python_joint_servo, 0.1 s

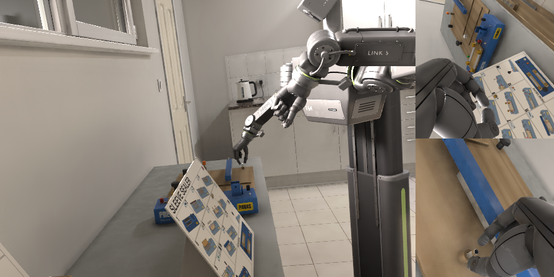R joints 99 133 -134 80 139 -38 -87, 103 -633 47, 0 0 -100, 100 0 0, 8, tips 13 24 105, 13 53 105, 5 37 63, -8 34 56, -18 33 50. L joints 123 76 -111 112 122 -64 -93, 470 268 368, 57 -2 -82, 34 92 21, 0, tips 15 -31 91, 16 -48 92, 6 -37 62, -8 -34 56, -18 -33 50. Torso joints 791. Base. Camera 1009 1031 535, -40 -90 -18, -90 42 -13
right.servo_j([1.728, 2.325, -2.334, 1.399, 2.434, -0.662, -1.518])
right.gripper.move(0.008)
right.move_thumb(0.013, 0.024, 0.105)
right.move_index(0.013, 0.053, 0.105)
right.move_middle(0.005, 0.037, 0.063)
right.move_ring(-0.008, 0.034, 0.056)
right.move_little(-0.018, 0.033, 0.050)
left.servo_j([2.149, 1.325, -1.943, 1.959, 2.129, -1.119, -1.615])
left.gripper.move(0.000)
left.move_thumb(0.015, -0.031, 0.091)
left.move_index(0.016, -0.048, 0.092)
left.move_middle(0.006, -0.037, 0.062)
left.move_ring(-0.008, -0.034, 0.056)
left.move_little(-0.018, -0.033, 0.050)
torso.move(0.791)
base.move(0.000, 0.000, 0.000)

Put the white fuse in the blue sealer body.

right.servo_j([1.754, 2.324, -2.357, 1.385, 2.426, -0.656, -1.525])
right.move_index(0.013, 0.054, 0.105)
right.move_middle(0.004, 0.037, 0.062)
right.move_ring(-0.009, 0.034, 0.055)
right.move_little(-0.017, 0.033, 0.050)
left.move_middle(0.006, -0.037, 0.063)
left.move_ring(-0.009, -0.034, 0.056)
